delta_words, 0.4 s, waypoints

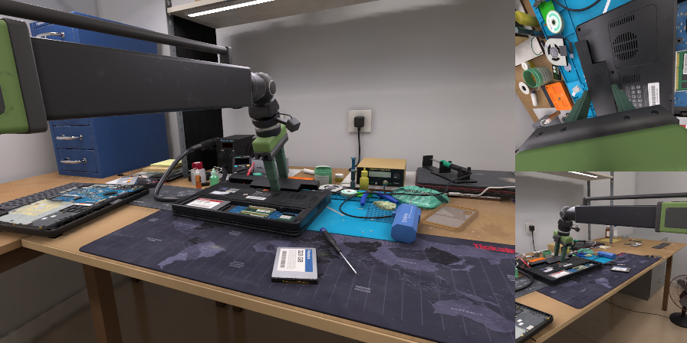R 49 212 813, 17 94 29, -46 33 -83, 48. Camera 272, -1 22 98, 100 5 0

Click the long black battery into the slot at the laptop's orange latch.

R right 1 down 1 near 1 tipleft 1 open 15
